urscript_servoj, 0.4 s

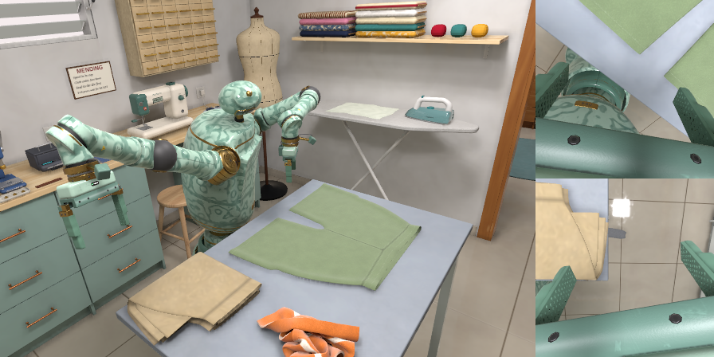R joints 49 124 -28 14 155 -141 -21, 36 -793 1168, 20 -18 -96, -23 -96 13, 110. L joints 131 2 -90 109 145 -99 136, 344 -60 978, 0 0 -100, 0 -100 0, 110. Torso joints 198. Base. Camera 540 -1379 1598, -20 88 -43, 98 19 -5
servoj([0.8467, 2.1698, -0.4826, 0.2482, 2.7015, -2.4663, -0.3750]) # right
rq_move(0) # right
servoj([2.2917, 0.0366, -1.5782, 1.9053, 2.5388, -1.7238, 2.3650]) # left
rq_move(0) # left
set_torso([0.198])
set_base([0.000, 0.000, 0.0000])

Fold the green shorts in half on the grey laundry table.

servoj([0.8125, 2.1472, -0.4579, 0.1993, 2.6692, -2.4849, -0.4018]) # right
servoj([2.2888, 0.0360, -1.5797, 1.9050, 2.5361, -1.7228, 2.3644]) # left
set_torso([0.199])
